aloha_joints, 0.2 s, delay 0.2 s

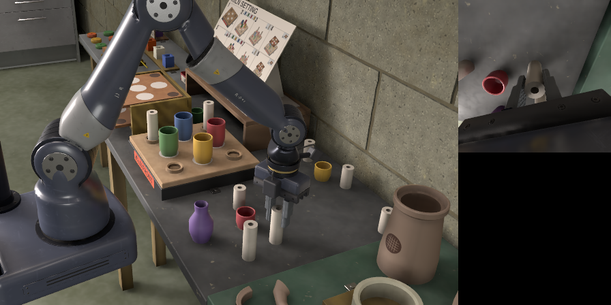R joints 30 38 93 0 49 -47, 437 -215 63, 0 0 -100, 30 -95 -1, 28. Torso joints 431. Base. Camera -187 -949 760, 48 72 -49, 84 -54 3
[0.521, 0.668, 1.624, 0.004, 0.854, -0.825, 0.26, 0.431, 0.000, 0.000, 0.000]

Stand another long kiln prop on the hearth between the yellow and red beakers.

[0.522, 0.625, 1.612, 0.003, 0.910, -0.827, 0.21, 0.431, 0.000, 0.000, 0.000]
